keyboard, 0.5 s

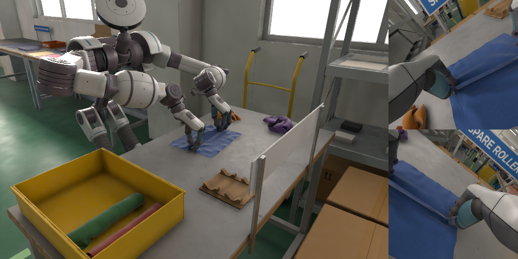R 2 593 1111, -1 100 0, 83 1 -56, 0, tips 20 47 154, 32 62 155, 6 63 155. L 135 594 1302, -1 100 0, -83 -1 55, 0, tips 19 -48 154, 29 -65 155, 5 -63 155. Base. Camera 1465, 0 42 91, 100 -1 0

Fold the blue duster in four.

R> a4 r47 w2 e1 L> a3 r46 s1
